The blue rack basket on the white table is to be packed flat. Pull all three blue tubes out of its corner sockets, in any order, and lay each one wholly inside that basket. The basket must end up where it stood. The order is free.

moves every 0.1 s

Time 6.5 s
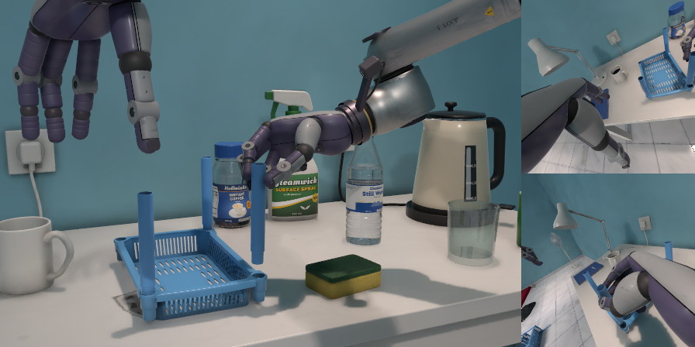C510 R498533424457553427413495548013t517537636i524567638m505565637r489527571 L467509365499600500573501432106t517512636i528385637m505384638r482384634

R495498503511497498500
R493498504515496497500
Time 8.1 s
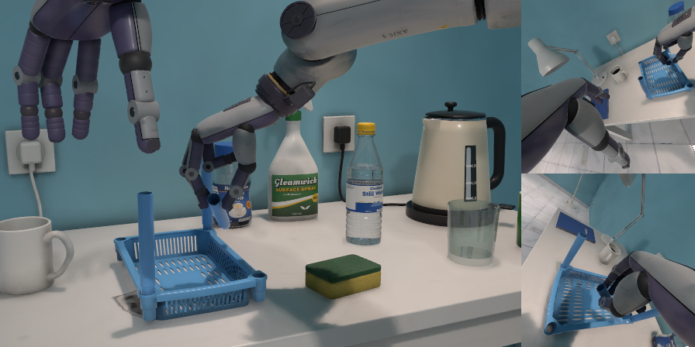C510 R483543435488599505401488507013t517537636i524567638m506565637r489527571 L467509365499600500573501432106t517512636i528385637m506384638r482384634

R484520505519495496500t500509498m500496498
R485521505519495496500
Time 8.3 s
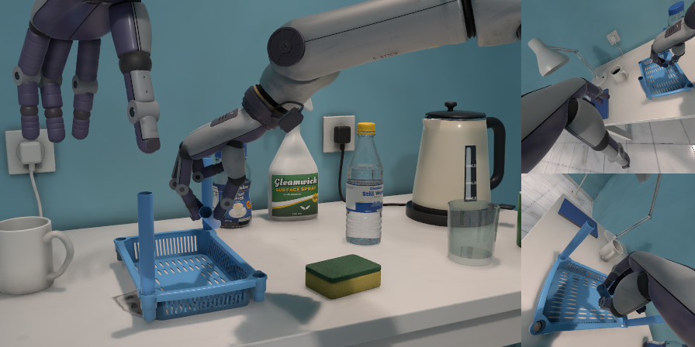C510 R479548437492597521400491500013t516537637i524567638m505565637r489527571 L467509365499600500573501432106t517512636i528385637m505384638r482384634

R484521505518495496500
R484523506518496496500
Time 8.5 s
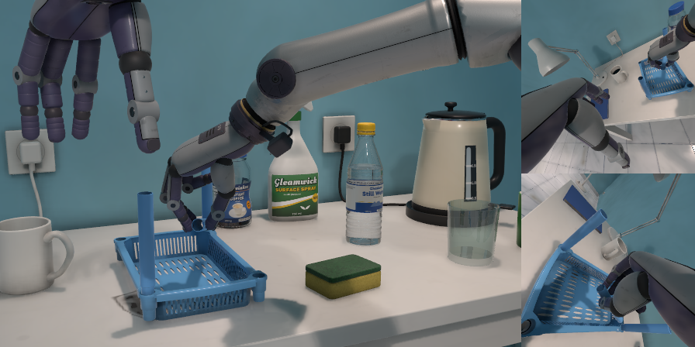C510 R475553439493594534400495495013t516537637i524567638m505565637r489527571 L467509365499600500573501432106t517512636i528385637m505384638r482384634

R486527505516496496500
R488529504514496497500
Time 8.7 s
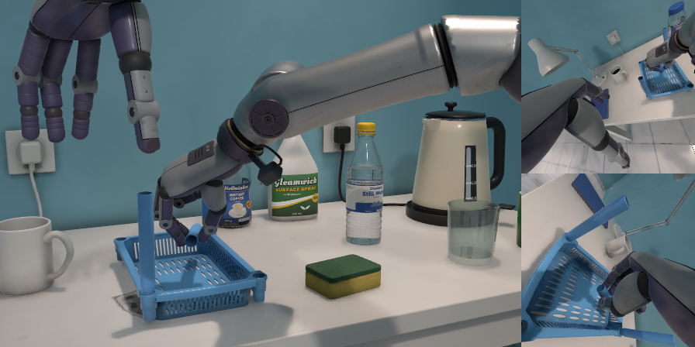C510 R473558440495589545400499491013t516537637i524567638m505565637r489527571 L467509365499600500573501432106t517512636i528385637m505384638r482384634

R493529503508498498500
R497527501
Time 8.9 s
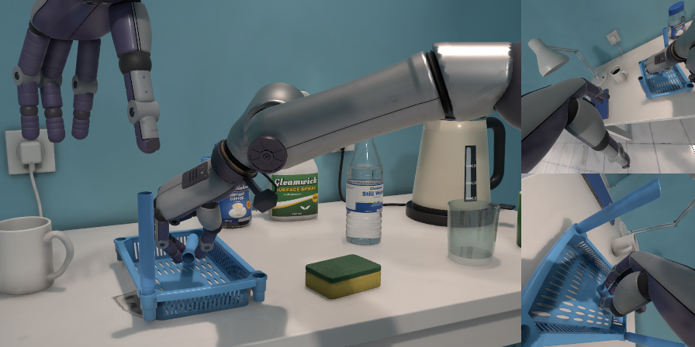C510 R472565440495587548400500490013t516537637i524567638m505565637r489527571 L467509365499600500573501432106t517512636i528385637m506384638r482384634

R499520501
R500514501
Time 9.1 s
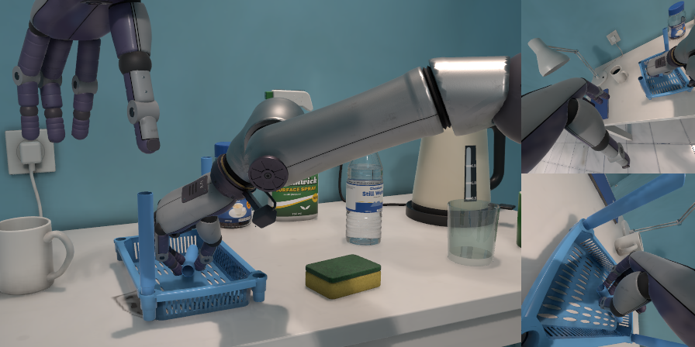C510 R472568440495587548400500490013t516537637i524567638m505565637r489527571 L467509365499600500573501432106t517512636i528385637m506384638r482384634

R500507501
hold
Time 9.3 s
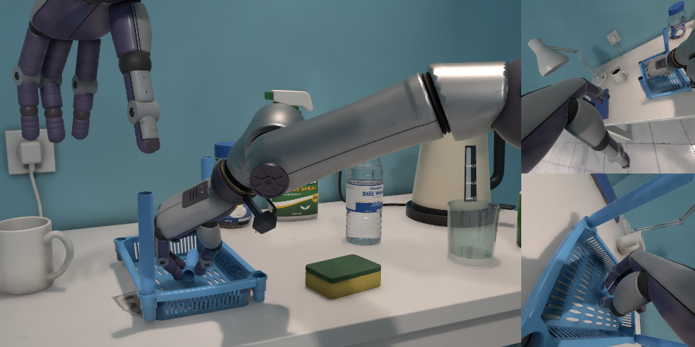C510 R472570441495587548400500490013t516537637i524567638m505565637r489527571 L467509365499600500573501432106t517512636i528385637m506384638r482384634

R500500500
hold
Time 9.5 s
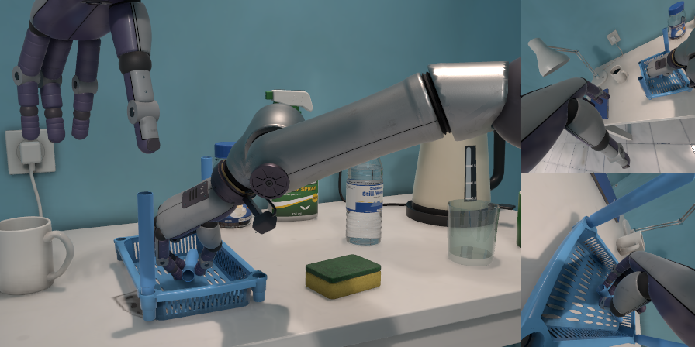C510 R472570440495587548400500490013t516537637i524567638m506565637r489527571 L467509365499600500573501432106t517512636i528385637m506384638r482384634

hold
Rt501507498i500496499
Rt500502500i500499500m500499500
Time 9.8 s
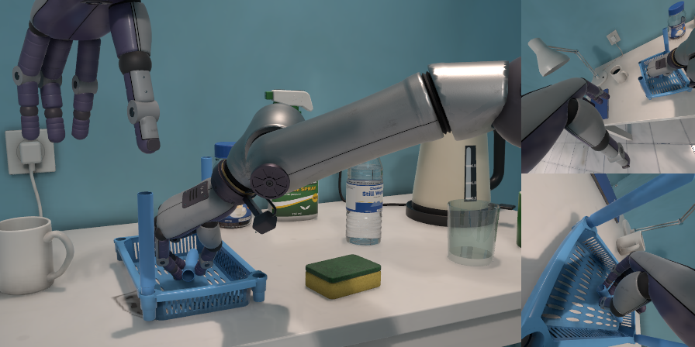C510 R472570441495587548400500490013t516537637i524567638m505565637r489527571 L467509365499600500573501432106t517512636i528385637m505384638r482384634

Rt500499500i500501500m500501500
Rt500499500i500501500m500502500
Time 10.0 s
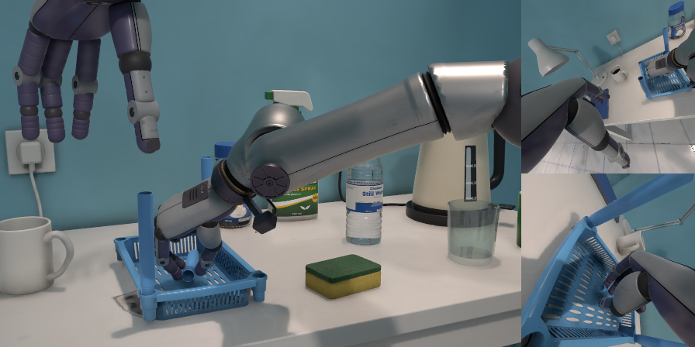C510 R472570441495587548400500490015t516535637i524568638m505565637r489527571 L467509365499600500573501432106t517512636i528385637m506384638r482384634

Rt500498500i500502500m500502500
Rt500498500i500502500m500503500
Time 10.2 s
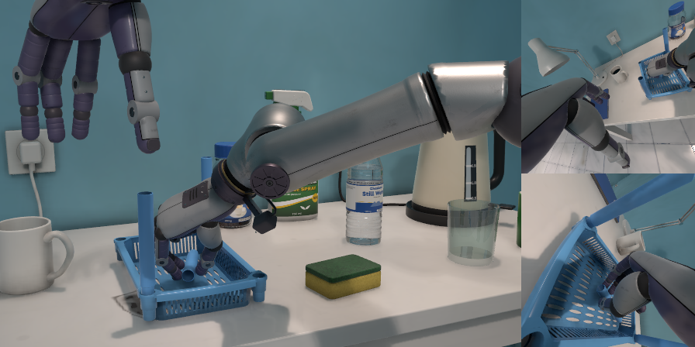C510 R472570441495587548400500490016t516535637i524568638m505567637r489527571 L467509365499600500573501432106t517512636i528385637m505384638r482384634

Rt500494500i500505500m500505500r500500503
Rt500495500m500505501r500501510
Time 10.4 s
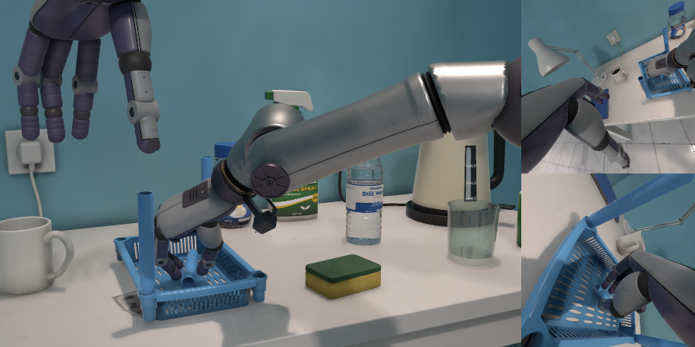C510 R472570441495587548400500490021t516532637i524571638m506569637r489527571 L467509365499600500573501432106t517512636i528385637m506384638r482384634

Rm500504501r500501510
Rr500502510
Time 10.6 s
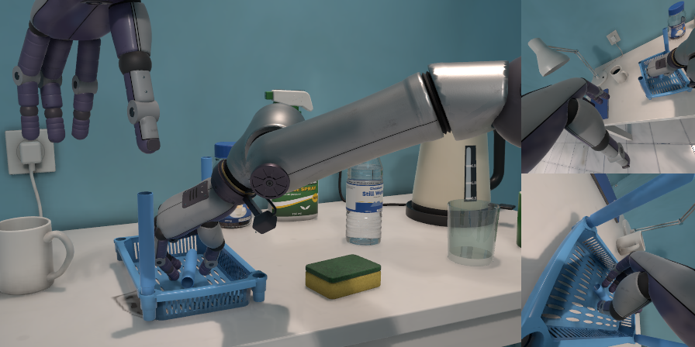C510 R472570441495587548400500490027t516529637i524573638m506572638r489528579 L467509365499600500573501432106t517512636i528385637m505384638r482384634

R500498500r500502508
R500490500m500501500r500502506
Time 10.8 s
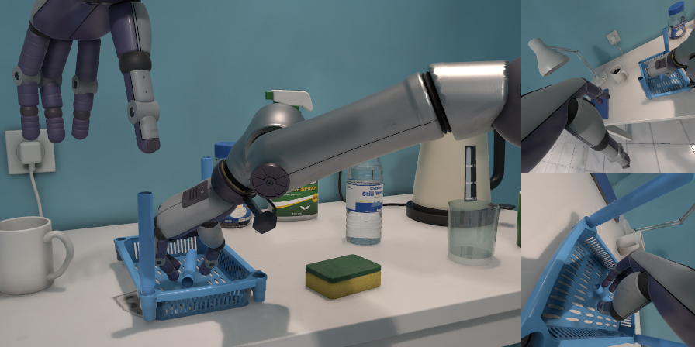C510 R472570441495587548400500490028t516529637i524574638m505573638r489529583 L467509365499600500573501432106t517512636i528385637m505384638r482384634

R500480500
R502470502499501502500r500501502
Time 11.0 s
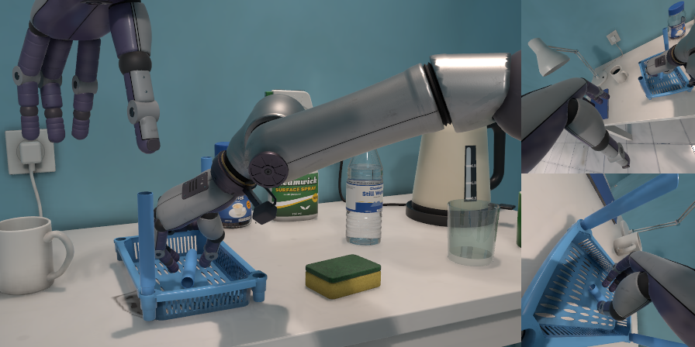C510 R472565441495587549400500490028t516529637i524574638m505574638r489530587 L467509365499600500573501432106t517512636i528385637m505384638r482384634

R504465504496503503500
R508468509492506506500
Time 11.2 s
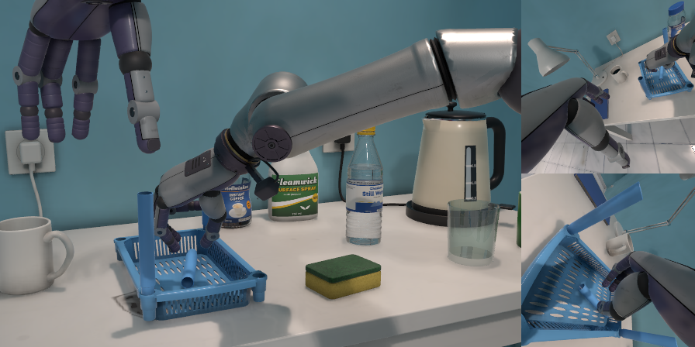C510 R472558442494588546400497493028t516529637i524574638m505574638r489531588 L467509365499600500573501432106t517512636i528385637m505384638r482384634

R511474512489507509500
R515476516487509510500
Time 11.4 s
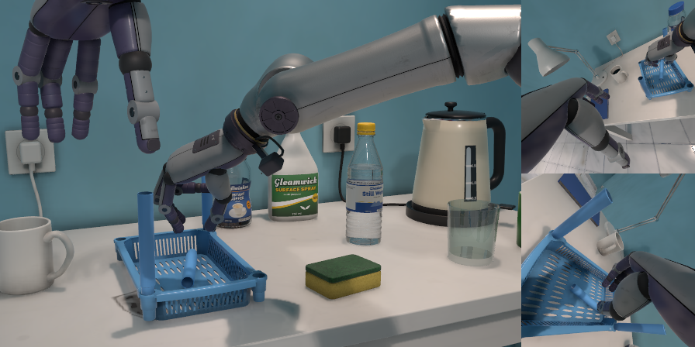C510 R474552444490591540400490499028t516529637i524574638m506574638r489531588 L467509365500600500573501432106t517512636i528385637m505384638r482384634

R514478515487509510500
R514479515487509511500
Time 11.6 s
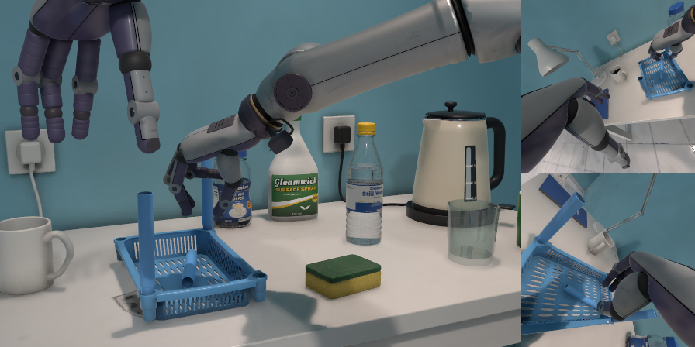C510 R476548446487594533401485505028t516529637i524574638m505574638r489531588 L467509365500600500573501432106t517512636i528385637m505384638r482384634

R514480515487509511500
R514480515487509510500
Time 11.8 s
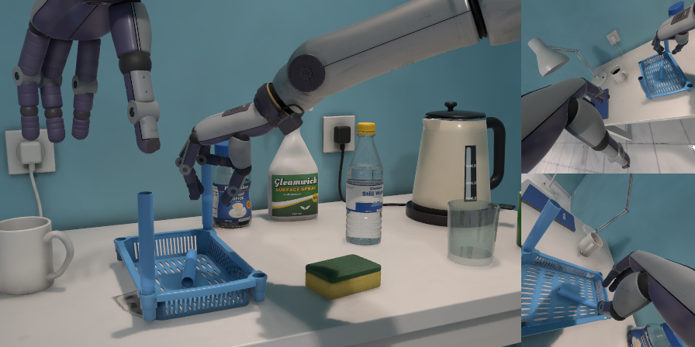C510 R480543450480595523404476516028t516529637i524574638m505574638r489531588 L467509365500600500573501432106t517512636i528385637m505384638r482384634

R514481515487509510500
R513483514487509510500
